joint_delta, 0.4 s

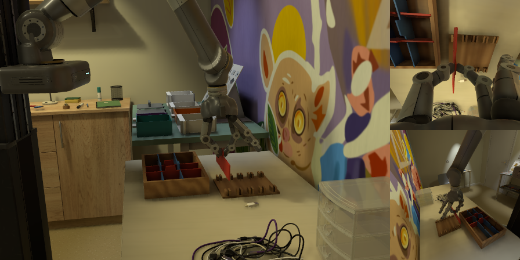R joints -5 51 -15 101 19 32 -47, 619 -71 128, 6 1 -100, 99 16 6, 0, tips 0 -11 175, 30 107 171, 0 9 177, -30 109 169. Torso joints 872. Camera 562 -1250 482, -2 97 -24, 100 2 -2

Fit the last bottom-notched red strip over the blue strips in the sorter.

R501434529575468481384500t500523487i500502499m500463477r500489506
